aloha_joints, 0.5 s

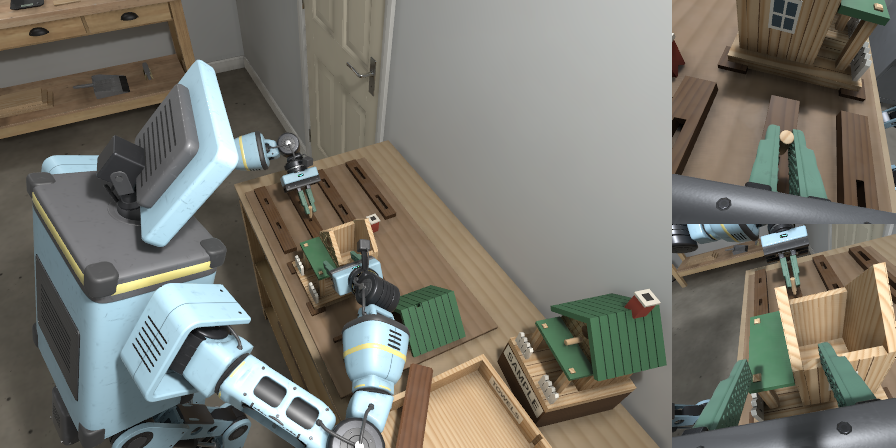R joints 69 73 -48 121 -62 44 -46, 452 -199 1025, 25 84 -47, 96 -28 1, 64. L joints 86 24 -57 64 -73 83 -76, 570 77 920, -22 -73 -64, -96 29 0, 10. Torso joints 436. Base. Camera -25 -730 1923, 45 52 -73, 75 -66 0
[1.494, 0.425, -1.003, 1.125, -1.275, 1.444, -1.327, 0.09, 1.208, 1.268, -0.843, 2.112, -1.076, 0.770, -0.806, 0.58, 0.436, 0.000, 0.000, 0.000]

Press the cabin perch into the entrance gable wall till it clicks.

[1.618, 0.404, -1.035, 1.408, -1.313, 1.469, -1.055, 0.00, 1.239, 1.104, -0.927, 2.053, -1.257, 0.743, -0.698, 0.24, 0.436, 0.000, 0.000, 0.000]
